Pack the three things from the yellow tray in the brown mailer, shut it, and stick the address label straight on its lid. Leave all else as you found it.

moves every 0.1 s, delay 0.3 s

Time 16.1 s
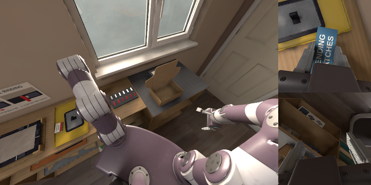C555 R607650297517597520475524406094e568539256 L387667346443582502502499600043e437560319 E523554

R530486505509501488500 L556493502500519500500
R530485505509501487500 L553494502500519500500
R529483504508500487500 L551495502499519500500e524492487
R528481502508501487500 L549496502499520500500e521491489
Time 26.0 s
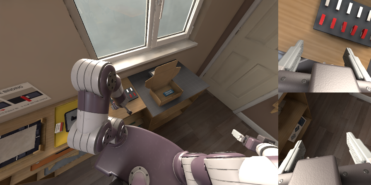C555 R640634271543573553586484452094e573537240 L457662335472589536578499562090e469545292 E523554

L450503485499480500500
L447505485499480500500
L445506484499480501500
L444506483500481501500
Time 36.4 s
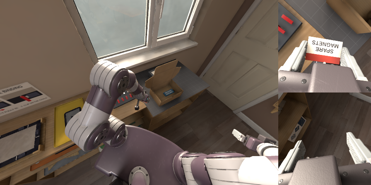C555 R640633271543573553586484452094e572536240 L508662347520591535587500451074e478550296 E523554

L551498526503518497500
L551498528503516496500
L549498528503515496500
L542497525503512496500
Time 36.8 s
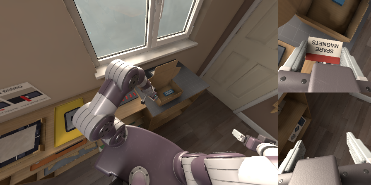C555 R640633271543573553586484452094e572536240 L529662356532590529567500426074e486555304 E523554

L532497519502509497500
L517497510502505498500
L506497504
hold
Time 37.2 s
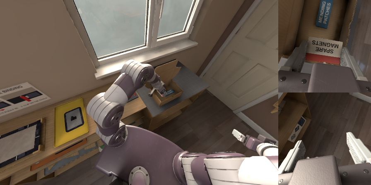C555 R639633271543573553586484452094e572536239 L549663367542588524550500413074e495562314 E523554

hold
L499498500500500499500
hold
L499505503
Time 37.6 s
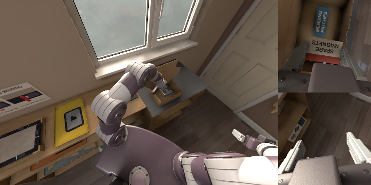C555 R639633271543573553586484452094e572536239 L554662369544587523546500411074e497564316 E523554

L499516509
L499527513500501500500
L499537512
L499543508
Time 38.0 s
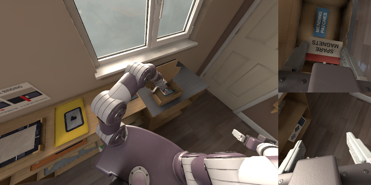C555 R639633271543573553586484452094e572536240 L554663370544587523546500411074e497565317 E523554

Re501500500 L499545504e504541507
L499539500
L498529499
L498517499501500500515
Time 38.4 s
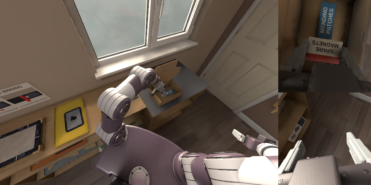C555 R639633271543573553586484452094e572536239 L554678375544587522545500411074e500578323 E523554

L499507499
hold
hold
hold
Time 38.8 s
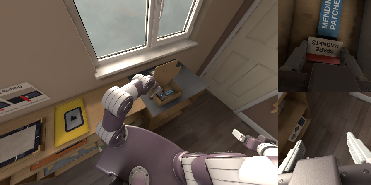C555 R639633271543573553586484452094e572536239 L554691375544587522545500411076e501590324 E523554

hold
hold
L498499500
L497499499
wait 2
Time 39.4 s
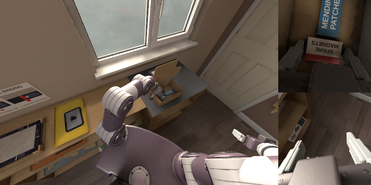C555 R639633271543573553586484452094e572536239 L554692375544587523545500411089e501590324 E523554

hold
L499485500
L499469500
L499455499
L498449498500500500497e493461490
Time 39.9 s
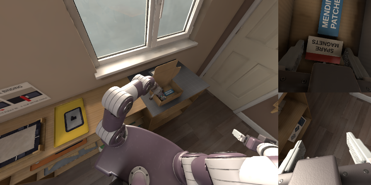C555 R639633271543573553586484452094e572536239 L554692375544587523545500411089e501590324 E523554

L490449492499499500500e487461484
Re499501500 L480455485499498500497e482460481
L469471476500497500500
L460486470500497500497
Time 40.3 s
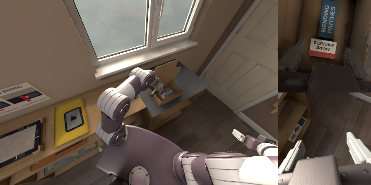C555 R639633271543573553586484452094e572536239 L554675375545586523545501411086e499576321 E523554

L455494468499496500500
L453497468499495500497
L451498471499493501500e474488470
Re500499500 L449499476499491501497e478482479
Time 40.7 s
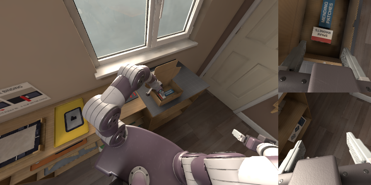C555 R640633271543573553586484452094e572536239 L542662366544586525549501413080e489563311 E523554

L446500481499490501500e482480488
L444501486500488501497e484480494
L443500491500486501500e485482498
Re500499500 L442500495499485501497e485485501
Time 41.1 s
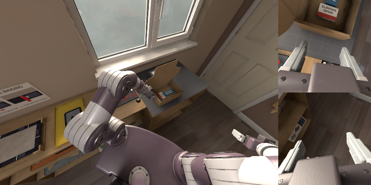C555 R640634271543573553586484452094e572537240 L522661354542586529557500418074e478558299 E523554

Re499500500 L442501499499484501500e484490502
Re498501500 L442501501500483501497e484492504
L442500502500483501500
L441500503500483501497
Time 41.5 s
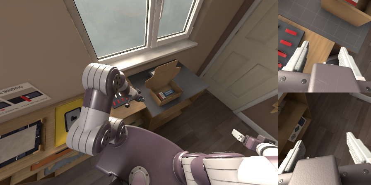C555 R640634271543573553586484452094e572537240 L499661350536586536572500430068e471551297 E523554

L441500502500483501500
L441500500499482501497
L442501498499482501500
L442501494500483501497
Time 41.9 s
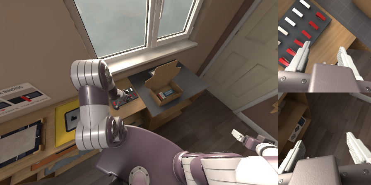C555 R640634271543573553586484452094e572537240 L474662351526586543586499449062e463548298 E523554

L442501489500483502500
L443501485500483502497
L445502480500484501500
L447503476500485501497
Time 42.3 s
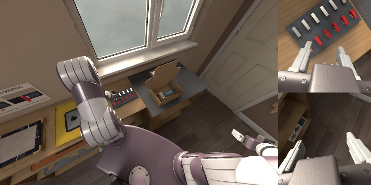C555 R640634271543573553586484452094e572538240 L453662351517587547595499469056e454548299 E523554

L449504472499485501500
L451504469499485501497
L453503467500486501500
L454504466500487501497
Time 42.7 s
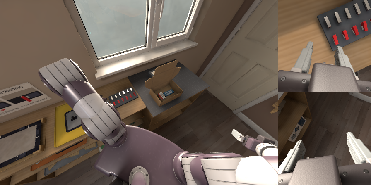C555 R640634271543573553586484452094e572537240 L428663342504586550600499494050e444549296 E523554

L454504465499487501500
L453504465499486501497
L454504465499486501500
L454504465499487501500
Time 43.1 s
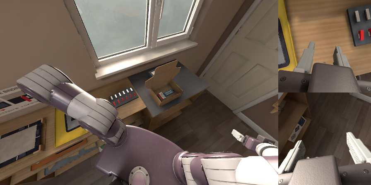C555 R640634271543573553586484452094e572537240 L408665329494586550599499514044e434550290 E523554

L454504465499487500500
L455504466500487500500
L462503472500488501500
L472502478499491501497
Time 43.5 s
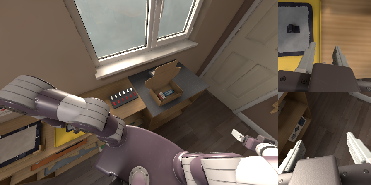C555 R640634271543573553586484452094e572537240 L389667314484586548595500532041e424553283 E523554

L485500488
L494499496
hold
hold
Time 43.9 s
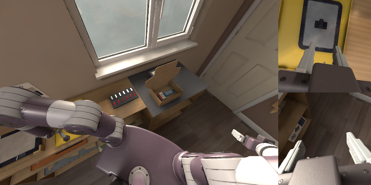C555 R640634271543573553586484452094e572537240 L374668304478586545589499546041e417556277 E523554

hold
hold
hold
hold
L502500501
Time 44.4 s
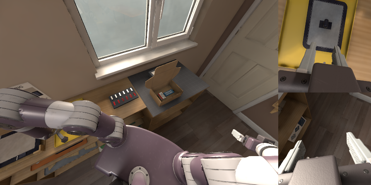C555 R640634271543573553586484452094e572537240 L371668302476587544588500548038e416556276 E523554

L503500501
L502499501
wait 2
L495508509500499500500
L490518518
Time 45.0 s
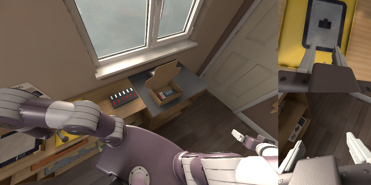C555 R640634271543573553586484452094e572537240 L372669302476587544588500548038e416556277 E523554

L485526526
L482530529
L485530526
L489526520500499501500
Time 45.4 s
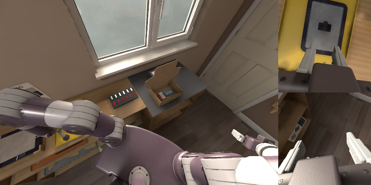C555 R640634271543573553586484452094e572537240 L370672306476587544588500548038e413560279 E523554

L492522514
L495518510
L498510505
L500503502
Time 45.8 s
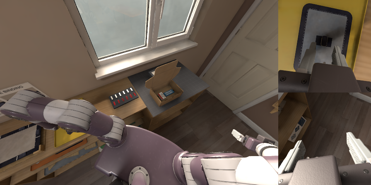C555 R640634271543573553586484452094e572537240 L364685316476587543587500549038e406571286 E523554

hold
L500499500500500500472
hold
hold
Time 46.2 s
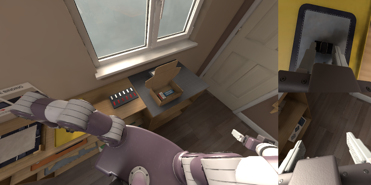C555 R640634271543573553586484452094e572537240 L362690319476587543587500549038e404576288 E523554

hold
hold
L501499500500500500497
hold
hold
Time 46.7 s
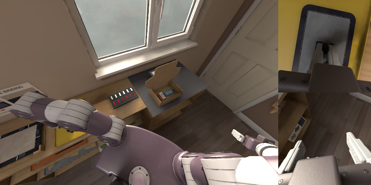C555 R640634271543573553586484452094e572537240 L362690319476587543587500549012e404576288 E523554

L501485499500501500500
L503470499499503500500
L514462501498507499500
L526461506497512498500
L538470515497515499500
L546481523498516499500
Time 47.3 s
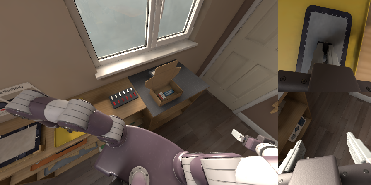C555 R640634271543573553586484452094e572537240 L362684318476587543588500547011e406571288 E523554

L550487527499517499500
L550488528499517499500
L550488528499516499500
L551488527499516499500
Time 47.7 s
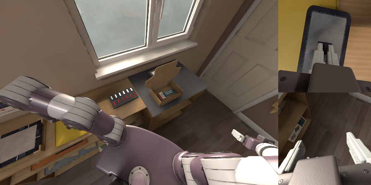C555 R640634271543573553586484452094e572537240 L376672324486589543596501529010e415558291 E523554

L551489527500516500500
L551489526500517500500
L552489524499517499500
L553490521499517499500
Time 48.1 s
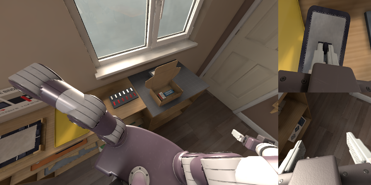C555 R640634271543573553586484452094e572537240 L397667335497590544600501506010e425552297 E523554

L555491517500518499500
L557493512500518499500
L558494507500518499500
L558495503500519499500
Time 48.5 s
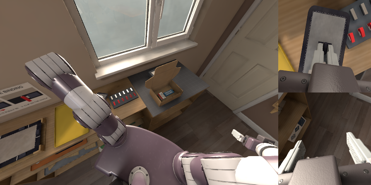C555 R640634271543573553586484452094e572537240 L416663344505590542599501486010e436547302 E523554

L558496498501519498500e526497497
Re499502500 L558497494501518498500e525499494
Re501500500 L558499491501518499500e524499494
L557499489500519499500
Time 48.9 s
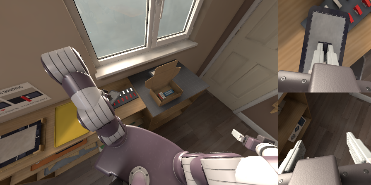C555 R640634271543573553586484452094e572537240 L442660349517591538590501457010e448544304 E523554

L557499488500519498500
L557499488501518498500
L557499490501517498500
L557499492500516498500
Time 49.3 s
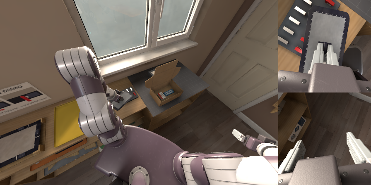C555 R640633271543573553586484452094e571537240 L466659346527590533576501435010e458542302 E523554

L557500497500515498500
L556500503501513498500
L555500508501510498500
L555499513501508498500
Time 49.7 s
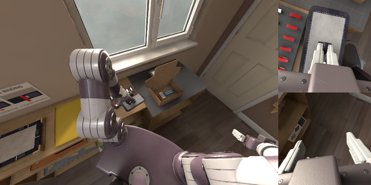C555 R640633271543573553586484452094e571537240 L490658341536590526558500419010e468542301 E523554

L553499518501505498500
L551499523501503498500
L548499527501501498500
L547499530
